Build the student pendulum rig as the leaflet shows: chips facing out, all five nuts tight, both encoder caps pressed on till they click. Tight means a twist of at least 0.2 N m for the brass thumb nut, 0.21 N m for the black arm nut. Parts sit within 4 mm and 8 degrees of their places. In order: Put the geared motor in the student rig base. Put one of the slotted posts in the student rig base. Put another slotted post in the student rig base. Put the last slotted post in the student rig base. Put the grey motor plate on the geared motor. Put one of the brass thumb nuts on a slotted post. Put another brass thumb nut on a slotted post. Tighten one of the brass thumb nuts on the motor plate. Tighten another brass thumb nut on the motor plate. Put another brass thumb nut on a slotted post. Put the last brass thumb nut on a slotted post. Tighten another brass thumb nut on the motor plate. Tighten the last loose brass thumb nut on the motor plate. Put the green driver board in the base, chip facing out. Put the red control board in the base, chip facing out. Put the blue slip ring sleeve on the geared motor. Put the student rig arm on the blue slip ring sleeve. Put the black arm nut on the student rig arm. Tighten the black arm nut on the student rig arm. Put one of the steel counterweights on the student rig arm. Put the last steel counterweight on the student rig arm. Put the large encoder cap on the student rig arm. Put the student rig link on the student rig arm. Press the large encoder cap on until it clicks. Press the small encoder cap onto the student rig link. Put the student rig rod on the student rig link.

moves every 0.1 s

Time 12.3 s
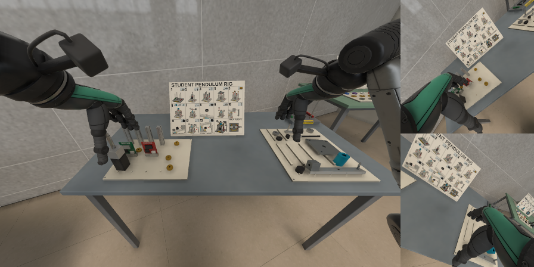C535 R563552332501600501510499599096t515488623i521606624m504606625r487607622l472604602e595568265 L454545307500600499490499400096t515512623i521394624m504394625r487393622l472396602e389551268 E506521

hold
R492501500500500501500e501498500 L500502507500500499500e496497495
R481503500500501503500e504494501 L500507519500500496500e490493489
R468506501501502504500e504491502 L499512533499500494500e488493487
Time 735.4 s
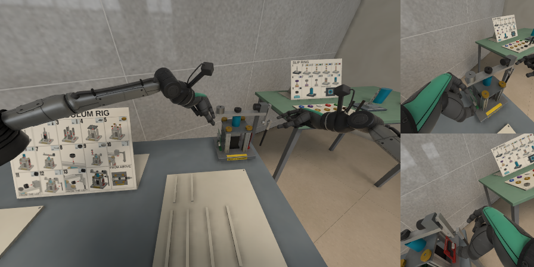C535 R581569368424553538544498590043t515507625i515586626m506544574r491539564l479538558e612567246 L509564359551586495489501401018t515476624i515430626m506456574r490460566l478461559e412526287 E506521

R491498493500518500500r500501501 L495549501497500501500e498516501
R490498493500518500500r500501501 L496542500e499514501
R490497494500518501500 L496532500499500500500
R490498495500518501500r499500501l500500501 L498518500499500500500
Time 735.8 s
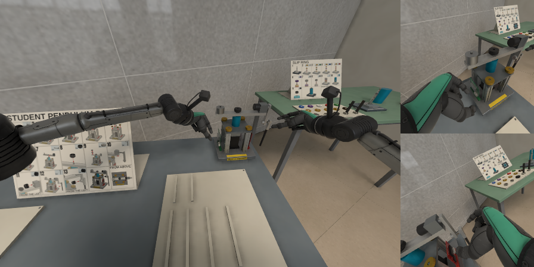C535 R578569366436552557566498575043t515507625i515587625m506544574r491540565l479539559e614568241 L508581359550586493489498401018t515476624i515430626m506456574r490460566l478461559e411532288 E506521

R491497495501519501500
R491497495501519500500e490512505
R491497495500519500500
R491497495500519500500
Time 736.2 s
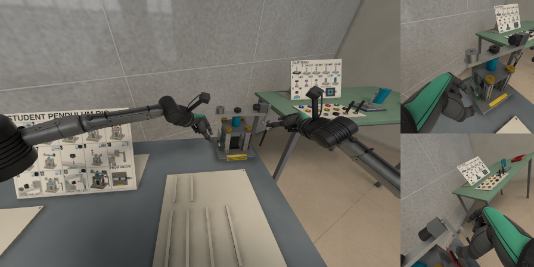C535 R574567365454551572584498555043t515507625i515587625m506544574r490540566l479539560e610573243 L508581359550586493489498401018t515476624i515430626m506456574r490460566l478461559e411533288 E506521

R490499495500519500500
R490499496500518500500
R490498496500518500500
R490498496500519500500
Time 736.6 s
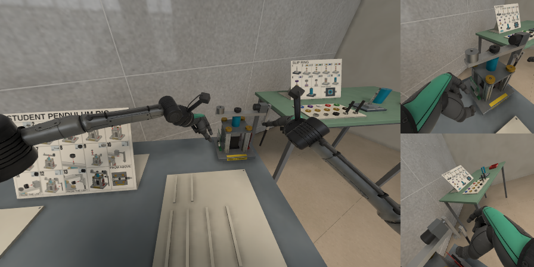C535 R571566363474550582595498531043t515507625i515587625m506544574r490540566l479539560e602578249 L508581359550586493489498401018t515476624i515430626m506456574r490460566l478461559e411533288 E506521

R490497496500519500500
R489498497500518501500e477502522
R490499498499517501500
R493503504499513500500
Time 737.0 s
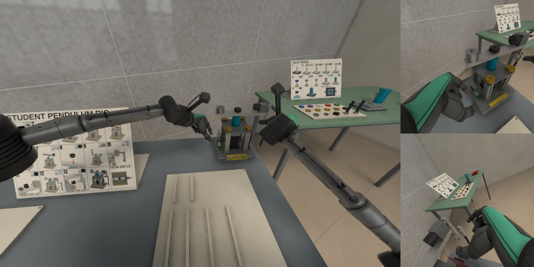C535 R568565362495550587600499506043t515507625i515587625m506544574r490540566l479539560e592580257 L508581359550586493489498401018t515476624i515430626m506456574r490460566l478461559e411533288 E506521

R495505509500508499500
R497504507500504500500
hold
R500500500
hold
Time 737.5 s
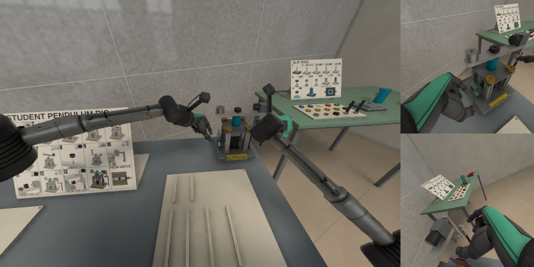C535 R567567364500550587600499501043t515507625i515587625m506544574r490540566l479539560e588580261 L508581359550586493489498401018t515476624i515430626m506456574r490460566l478461559e411533288 E506521

hold
hold
R501500500
R502500500
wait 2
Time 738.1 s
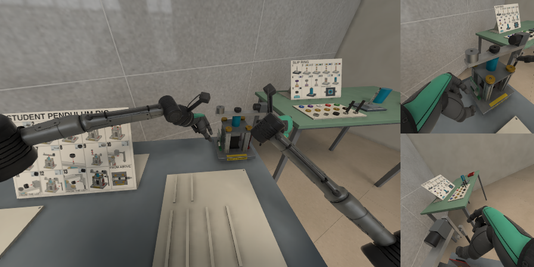C535 R567567364500550587600499501043t515507625i515587625m506544574r490540566l479539560e588580261 L508581359550586493489498401018t515476624i515430626m506456574r490460566l478461559e411533288 E506521

hold
R501494489499500499500
R502489480499498498500t500501500i500497500
R506489482497493496500t500506500i500491500
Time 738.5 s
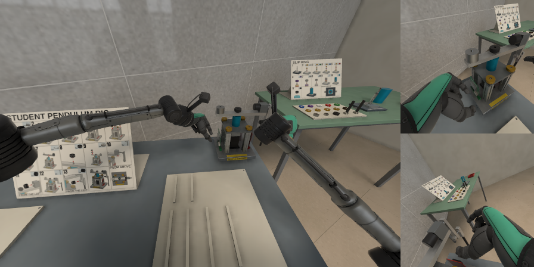C535 R568564359499551586600497504042t515508625i515585625m506544574r490540566l479539560e590580259 L508581359550586493489498401018t515476624i515430626m506456574r490460566l478461559e411533288 E506521

R511494489494489494500t500510500i500488500
R514498495492486492500t500510500i500495500e526490486
R514500498492485492500t500502500i500499500e526488485
R514499499492485491500t500501499i500495499m500500499r500501499l500500499
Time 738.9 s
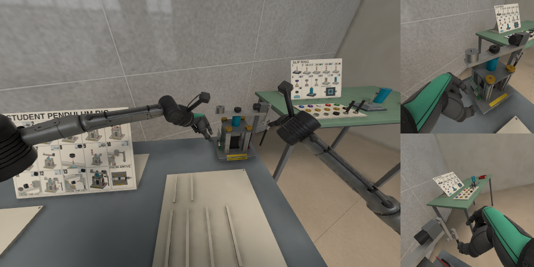C535 R573564357489561578596487524029t515516625i515577625m506544574r490540566l479539560e600577253 L508581359550586493489498401018t515476624i515430626m506456574r490460566l478461559e411533288 E506521

R514499499492485491500i500498500m499500500r500501500
R514500499492485492500t500501500i500499500m500500501
R514500499492485492500t500507500i500495500m500500499r500500499
R514499499492485491500t500501500i500499500m501500500r500500501l501500500
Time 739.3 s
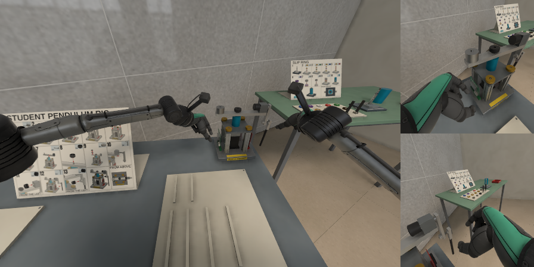C535 R579565357481572567586479546023t515520624i515572625m506544574r490540565l478539559e608572248 L508581359550586493489498401018t515476624i515430626m506456574r490460566l478461559e411533288 E506521

R513499499492485491500t500505499i500495499m500500499r500500499
R513499499492485492500t500499500i500502500m500500501r500500501
R513499499492485492500
R513499499492485492500i500503501
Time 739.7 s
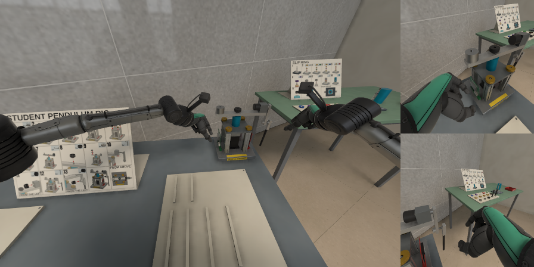C535 R584565356478582553571476566023t515520624i515573625m506544574r490540566l479539559e614566244 L508581359550586493489498401018t515476624i515430626m506456574r490460566l478461559e411533288 E506521

R513499499492485492500
R514500499492486492500e509485495
R513500499493486491500
R512499500493485491500
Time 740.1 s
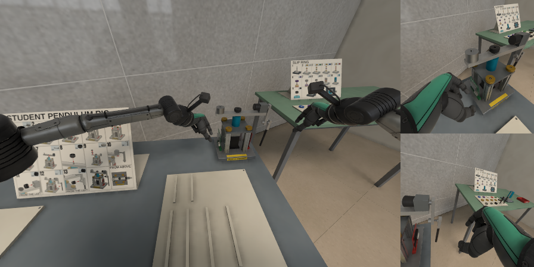C535 R590565355479590539552476582024t515520624i515574626m506544574r490540566l479539559e617560242 L508581359550586493489498401018t515476624i515430626m506456574r490460566l478461559e411533288 E506521

R512499500492485492500
R512500500492485492500
R512501499492485491500
R512500499492485491500
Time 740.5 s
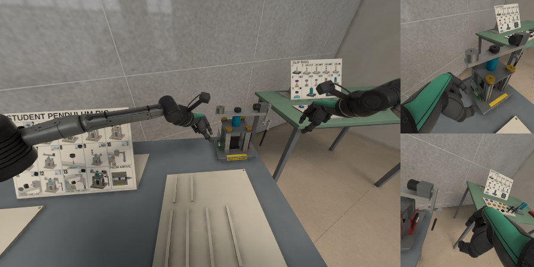C535 R596566354484596523530482594024t515520624i515574626m506544574r490540566l479539559e617557244 L508581359550586493489498401018t515476624i515430626m506456574r490460566l478461559e411533288 E506521

R512499499493485492500
R512500499493485492500
R512500499492485491500
R512500500492486491500
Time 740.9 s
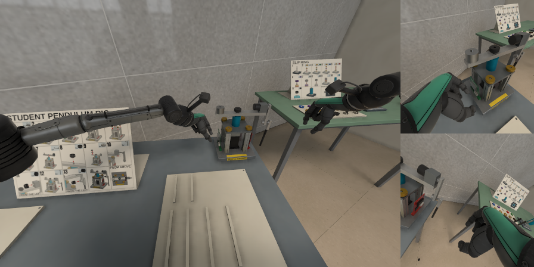C535 R601566354493599509507491599024t515520624i515574626m506544574r490540566l479539559e616554247 L508581359550586493489498401018t515476624i515430626m506456574r490460566l478461559e411533288 E506521

R510500500493486492500
R509500499494488493500
R507500499495491494500
hold
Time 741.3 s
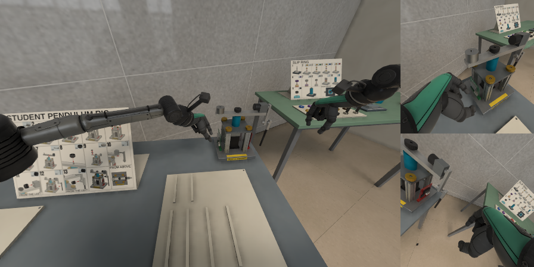C535 R605566353501600500491500600024t515520624i515574626m506544574r490540566l479539559e614552252 L508581359550586493489498401018t515476624i515430626m506456574r490460566l478461559e411533288 E506521

hold
R500499500500500500500
hold
hold
R496501504500500504500t500503500i500497499
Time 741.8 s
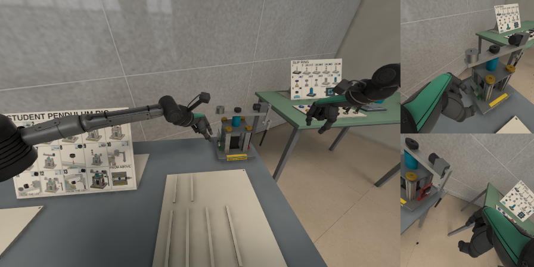C535 R605566353501600500491500600024t515520624i515574626m506544574r490540566l479539559e614551252 L508581359550586493489498401018t515476624i515430626m506456574r490460566l478461559e411533288 E506521

R492503508500501509500t500504500i500495499
R488504512500502514500t500502500i500498500
R485505514500502517500t500503500i500498500
R483506515500502518500t501508499i501493499m500500498r500500498l500501498
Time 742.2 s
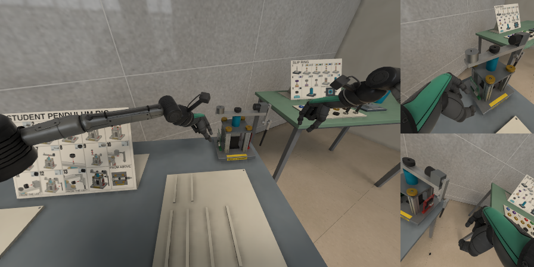C535 R598569359480598500493499600018t515523624i515570625m506544574r490540566l479539559e610553256 L508581359550586493489498401018t515476624i515430626m506456574r490460566l478461559e411533288 E506521

R482506516501502519500t500499500i499500500m499500500r501500500l500500501
R482507516500502519500m500500501r500500501l500500501
R483507516500502519500i499504501m500500501r500500501
R483507516500502519500t500498500
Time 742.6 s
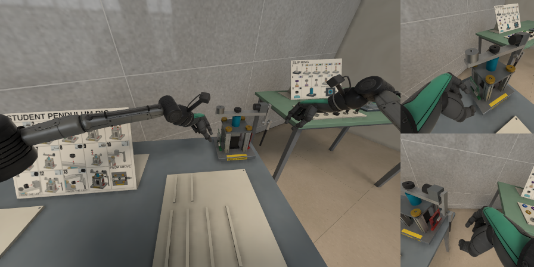C535 R590571366453588501497497600020t515522624i515571625m506544574r490540566l479539560e605556261 L508581359550586493489498401018t515476624i515430626m506456574r490460566l478461559e411533288 E506521

R483507516501502519500
R483507516501503518500
R483507515500503517500
R485506513500502515500
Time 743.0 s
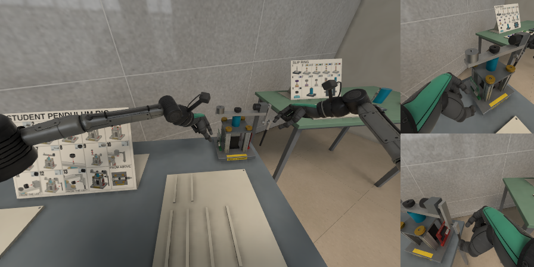C535 R582574372432573503501497600020t515522624i515571626m506544574r490540566l479539560e598558266 L508581359550586493489498401018t515476624i515430626m506456574r490460566l478461559e411533288 E506521

R489504510500501512500
R494502505500501507500
hold
hold
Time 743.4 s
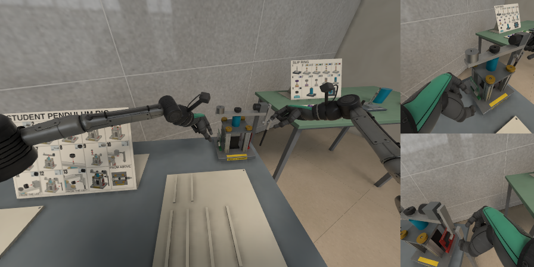C535 R579575374426567504502497600020t515522624i515571626m506544574r490540566l479539560e595559268 L508581359550586493489498401018t515476624i515430626m506456574r490460566l478461559e411533288 E506521

hold
R496503500t500502501i500498500
R492507500501499499500t500503500i500495499
R490509500t500502500i500498500
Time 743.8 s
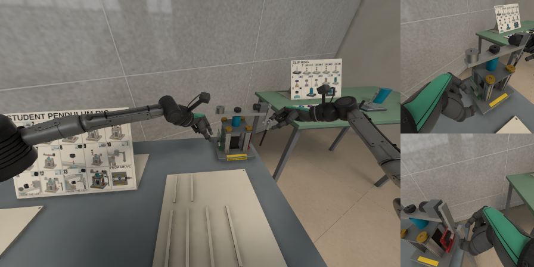C535 R577577374427568503501496600017t515524624i515568625m506543574r490540566l479539560e595560268 L508581359550586493489498401018t515476624i515430626m506456574r490460566l478461559e411533288 E506521

R491508500
R495505499i500501500
R498502499
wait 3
Rt500502500i500498500
R499499500t500503500
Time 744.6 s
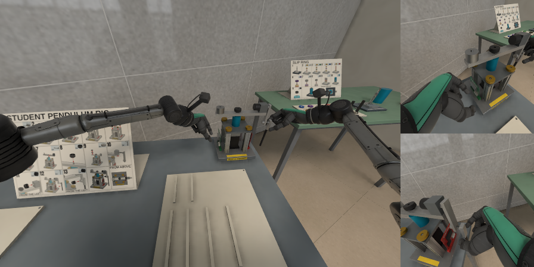C535 R575579374427568504501496600016t515525624i515569625m506543574r490540566l479539560e595562267 L508581359550586493489498401018t515476624i515430626m506456574r490460566l478461559e411533288 E506521

Rt500511498i501490498m500500498r500500498l500500498
Rt500503500i500496500m500500501r499500500l501500500
Rt500503500i500497500m500500501r500500501
Rt500501501i500499501r500500501l500500501
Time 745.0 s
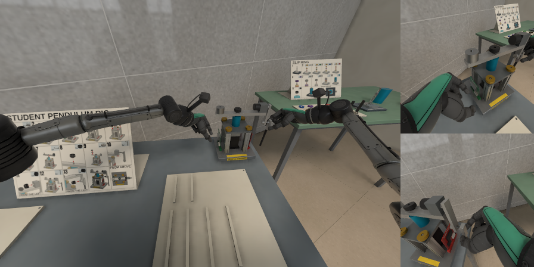C535 R575579374427568504501496600008t515531624i516563625m506543574r490540566l479539559e595562267 L508581359550586493489498401018t515476624i515430626m506456574r490460566l478461559e411533288 E506521

Ri500497501
Rt500503500i500496500
Rt499504500i500495500
Rt500504500i501494500
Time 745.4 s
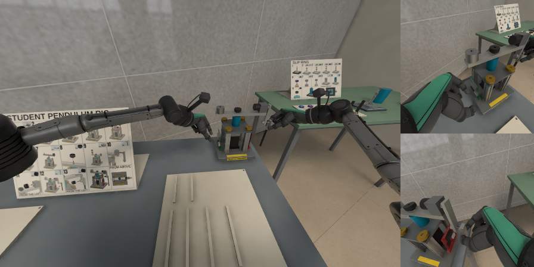C535 R575579374427568504501496600003t515533624i516560626m506543574r490540566l478539560e595562267 L508581359550586493489498401018t515476624i515430626m506456574r490460566l478461559e411533288 E506521

Rt500506498i501493498m500500499r500500499
Rt502515494i503484493m500500497r500500497l501500498
Rt503524490i504477489
Rt503524490i504477489m500500497r500500497l501501497
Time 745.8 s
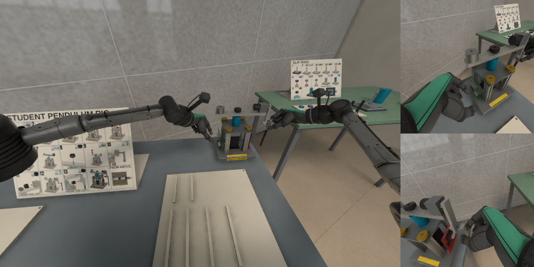C535 R575579374427568504501496600001t515534624i517558625m506544572r490540564l479539558e595562267 L508581359550586493489498401018t515476624i515430626m506456574r490460566l478461559e411533288 E506521

Rt503524490i504477489m500500497r500500497
Rm500500497r500500497l501500497
Rm500500497r500500497l500500498
Rm500500497r500500497l500500498
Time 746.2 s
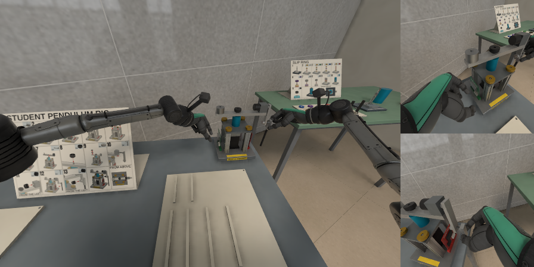C535 R575579374427568504501496600001t515535624i516558625m506544569r490540561l479539555e595562267 L508581359550586493489498401018t515476624i515430626m506456574r490460566l478461559e411533288 E506521

hold
R503500500m500500497r500501497l500501498
R506500500
R507500500m500500497l500501498
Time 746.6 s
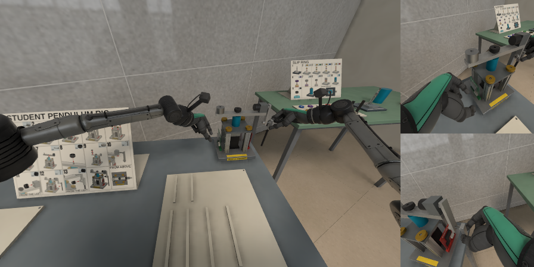C535 R577579375427568504501496600001t515535624i516558625m507544565r490541557l478541552e595561268 L508581359550586493489498401018t515476624i515430626m506456574r490460566l478461559e411533288 E506521

R507499500
R507499500m500501498r500501499l500501499
R507499500
R508499500
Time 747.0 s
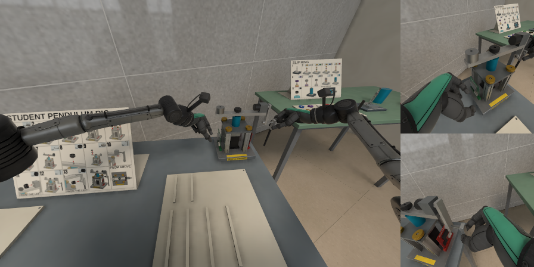C535 R580579375426568503501496600001t515535624i516558625m507545563r490542556l478542551e595560268 L508581359550586493489498401018t515476624i515430626m506456574r490460566l478461559e411533288 E506521

R507500500r499502499
R504500499
hold
hold
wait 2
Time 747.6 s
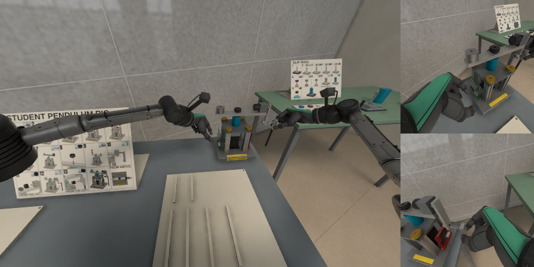C535 R581579375427568503501496600001t515535624i516558625m507545563r490543556l478542551e595559269 L508581359550586493489498401018t515476624i515430626m506456574r490460566l478461559e411533288 E506521

hold
B496499500
B486498502
B471496504
R500495496 B458494506
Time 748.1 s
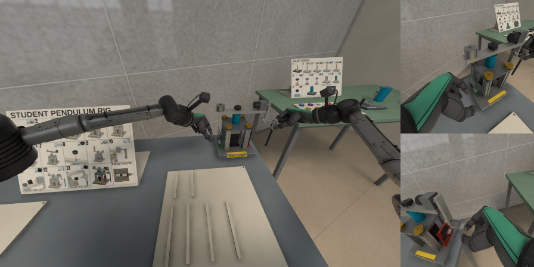C536 R581580374427568503501497600001t515535624i516558625m507545563r490543556l478542551e595559267 L508582358550586492489497401018t515476624i515430626m506456574r490460566l478461559e411533286 E506521

B448492507
B443491508
B443491508
B448492507
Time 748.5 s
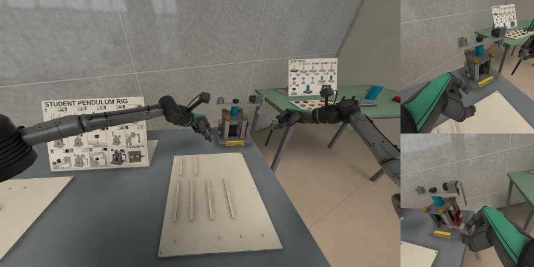C535 R581579375427568504501496600001t515535624i516558625m507545563r490543556l478542551e594559269 L508581359550586493489498401018t515476624i515430626m506456574r490460566l478461559e411533288 E506521

B457494506
B469496504
B484498502
hold
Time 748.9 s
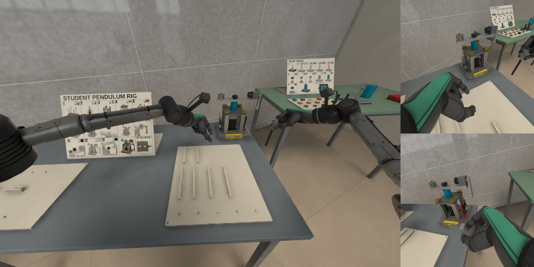C535 R581578375427568504501495600001t515535624i516558625m507545563r490543556l478542551e595559270 L508581359550586493489499401018t515476624i515430626m506456574r490460566l478461559e411533289 E506521

hold
hold
hold
hold
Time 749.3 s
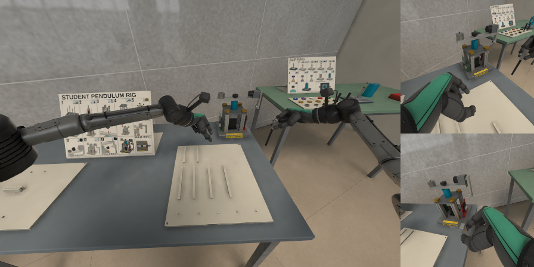C535 R581579375427568503501496600001t515535624i516558625m507545563r490543556l478542551e594559269 L508581359550586493489498401018t515476624i515430626m506456574r490460566l478461559e411533288 E506521

hold
hold
Rt504524491
hold
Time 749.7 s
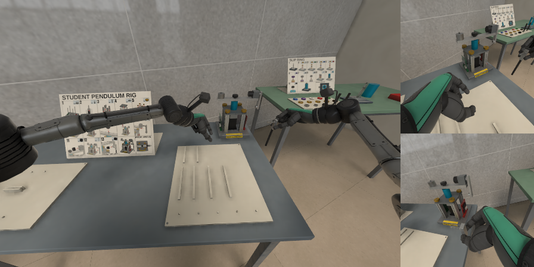C535 R581579375427568503501496600001t515535624i516558625m507545563r490543556l478542551e594559269 L508581359550586493489498401018t515476624i515430626m506456574r490460566l478461559e411533288 E506521

hold
R495494497500499504500 L497495498498499496500t500504500i500496500
R490488495501498509500 L495491497496497492500t500509500i500491500
R485484492501498513500 L492487496495495489500t500514500i500487500
